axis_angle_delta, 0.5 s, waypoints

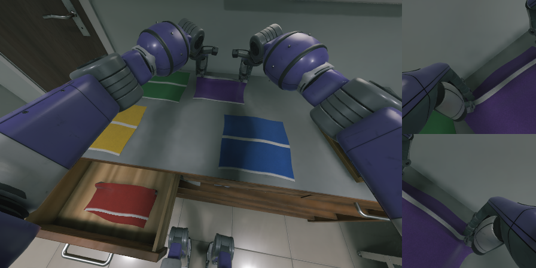R 748 -98 857, 1 0 -100, 100 2 1, 0, tips 14 48 121, 21 59 126, 4 56 124, -12 53 122. L 755 85 859, 1 0 -100, -100 10 -1, 0, tips 16 -47 121, 20 -60 125, 4 -57 124, -13 -54 121. Base. Head 8 56. Camera 177 10 1227, 55 8 -83, 14 -99 0

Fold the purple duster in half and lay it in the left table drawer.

right position: -0.4 -0.1 5.3; rotation: 0.12 -0.50 -0.86 0.5; thumb: 0.4 2.1 -1.1; index: -0.1 -1.9 -0.8; middle: 0.1 -0.7 -0.3; ring: 0.0 0.0 0.0
left position: -0.4 0.1 5.1; rotation: 0.19 -0.67 -0.72 0.4; thumb: 0.3 -2.1 -1.1; index: -0.1 2.0 -0.8; middle: 0.1 0.6 -0.3; ring: 0.0 0.1 0.0
base: 0.0 0.0 0.0
head: -0.1 -0.1
